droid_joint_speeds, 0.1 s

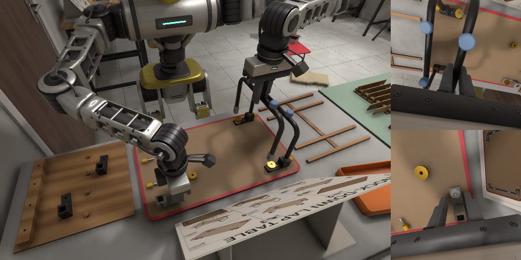R joints 81 22 -90 72 83 -84 -42, 525 -104 55, 0 0 -100, 100 6 0, 34. L joints 108 47 -96 113 -76 92 -112, 396 175 217, 0 0 -100, 6 -100 0, 13. Torso joints 371. Base. Camera 813 -124 591, -67 17 -72, 27 96 -2

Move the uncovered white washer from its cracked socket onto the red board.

[-0.05, -0.02, -0.02, -0.04, -0.03, 0.05, -0.02, 0.69, 0.00, 0.00, 0.00, 0.00, 0.00, 0.00, 0.00, 1.00, -0.001, 0.000, 0.000, 0.00]
